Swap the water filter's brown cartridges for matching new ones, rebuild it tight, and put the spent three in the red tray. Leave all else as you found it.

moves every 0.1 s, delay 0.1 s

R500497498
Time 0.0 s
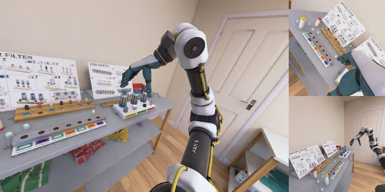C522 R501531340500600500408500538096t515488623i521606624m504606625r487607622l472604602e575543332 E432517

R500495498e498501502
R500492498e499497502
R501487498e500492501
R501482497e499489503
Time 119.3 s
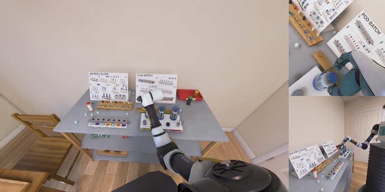C540 R509639386501600500474500597049t514514624i524577625m507578625r490543556l478542551e530626293 E478540

R500501498500509500500
R499501498500513500500t505537490i497480496
R500501499500518500500
R499501499501522500500
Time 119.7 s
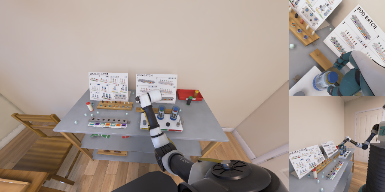C540 R509640386500600500491500600049t515514624i524577625m507578625r490543556l478542551e526626292 E478540

R499502499501527500500
R499501499500532500500
R499499499500538500500
R499499499500540499500
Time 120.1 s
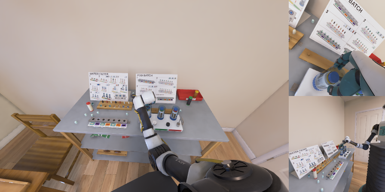C540 R509642386500600500532500595049t515514624i524578626m507579625r490543556l478542551e518625291 E478540

R499500499500542499500
R500500499500542500500
R500501499500542500500
R500501499499543500500
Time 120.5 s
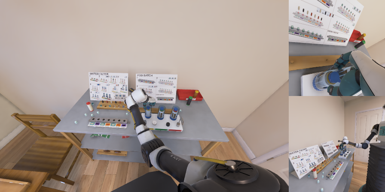C540 R510642386500600500578500562049t515514624i524578626m507579625r490543556l478542551e511618297 E478540

R500501499499543500500
R500501499499542500500
R500501499500542500500
R500501498500537500500t506536490m499481495
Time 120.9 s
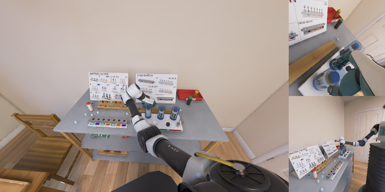C540 R510642387500600500600500509049t514514624i524578626m507579625r490543556l478542551e507606308 E478540

R500501498499522500500
hold
hold
hold
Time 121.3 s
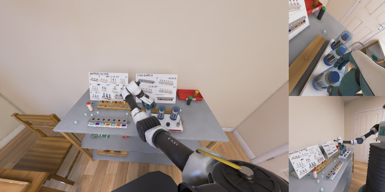C540 R510642386501600500599499489049t516514624i523578626m507578625r490543556l478542551e507600312 E478540

Rt503523496i499487498m499488497
R499500498500499500500t500504500i500498500m500498500
R499500498500498500500t500498500i500502500m500502500
R499500497500495501500t500497500i500504500m501504500
R499500498500478501500t500493500i500507500m500507500r500499501l500499501
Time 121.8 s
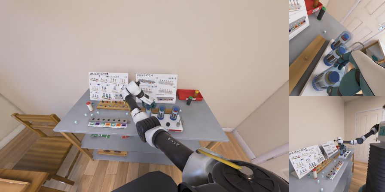C540 R510642386501600500600499491054t516512625i524580626m507580625r490543556l478542551e507601311 E478540

R499499498500460501500t499495500i500507500m500507500r500499502
R500499497500448500500t499498500i500502500m499502500r500498506l500499504
R500497498500445500500t500502500r500499504
R500498498500444499500t500502500l501499506
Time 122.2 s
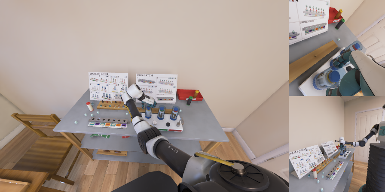C540 R510642385500600500590501543064t515507625i524586626m507586625r490541560l478540553e510616298 E478540

R500498499501443500500t500502500m500499500r500498503
R500499499501443500500r500498503l501499504
R500498499501444500500r500499503l500500502
R500498499500443500500
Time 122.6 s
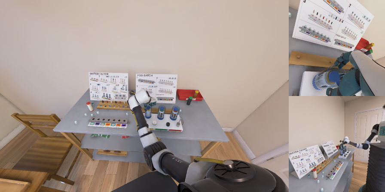C540 R510642386500600500534500594061t515509625i524585626m506585626r490539564l479539559e520625290 E478540

R500498499500444500500r500501501
R499498499500444500500r500501501
R499499498500443500500r500501501
R499498498499443501500r500500501
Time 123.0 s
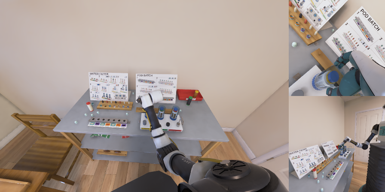C540 R509642386501600500459500591061t515509625i524585626m506585626r490540565l478539559e537626295 E478540

R500498499499444501500
R500498499499443501500
R500498499499443501500
R500498499499443501500
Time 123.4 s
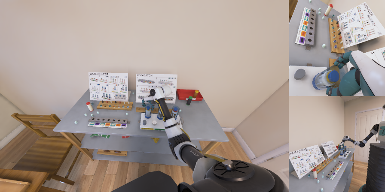C540 R509642386500600501407500537061t515509625i524585626m506585626r490540566l478539559e546617307 E478540

R500498499500445500500
R499497498500450500500
R499497498500457500500
R500497498500462500500
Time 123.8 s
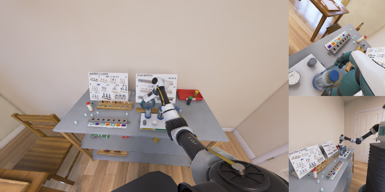C540 R509642385500600500406500467061t515509625i524585626m506585626r490540566l478539559e537602320 E478540

R499497498500474500500
R499497498500488500500
hold
hold
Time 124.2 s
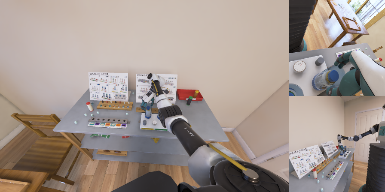C540 R509642385500600500420500441061t515509625i524585626m506585626r490540566l478539559e532593325 E478540

hold
Rt500504500i500496500m500495500
hold
R499498498500501500500t500504500i500496500m500495500
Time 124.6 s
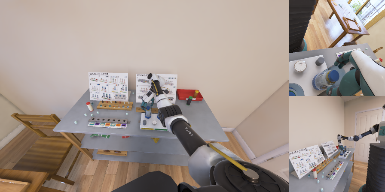C540 R509642386500600500419500441057t515511625i524583626m506582626r490540566l478539559e532593325 E478540

R500498498500504500500t500504500i500495500m500495500
R500499498500516500500t500499500i500495500m500499500
R500499498500528500500t500501500i500499500m500499500
R500499498500537500500t501514498i499494499m500493498r500500499l500500499
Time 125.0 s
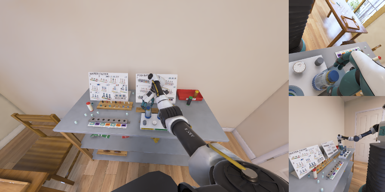C540 R510642385500600500412500452053t515511625i524579626m507580626r490540566l478539559e537600321 E478540

R501499499500545500500t502528495i498488498m499486496r500500497l501500497
R500499499500552500500t503536490i498482496m499481494
R500498498501555500500t503534491r500500497l501501497
R499498498501557499500t503535490i498480496m500479494r500500497l500500498
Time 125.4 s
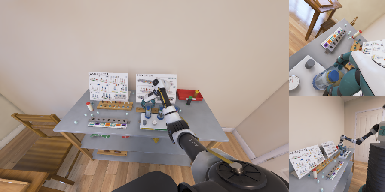C540 R509642386500600500401500512049t515515624i524579625m506579625r490540563l479539557e546616308 E478540

R499498499500557500500r500500497l500500498
R499498499500557500500r500500497l500500498
R499498499500557500500
R499499499500557499500r500501497l500501498
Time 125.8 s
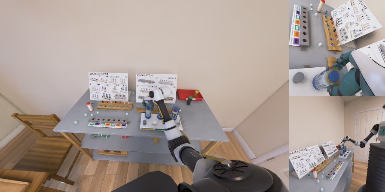C540 R509642386500600500438500578049t516515624i524578625m507579625r491540559l479540554e539626295 E478540

R499499499500557499500
R500498498500558499500
R500498498500557499500t503536490m499480494r499501499l500501498
R500499498499556499500
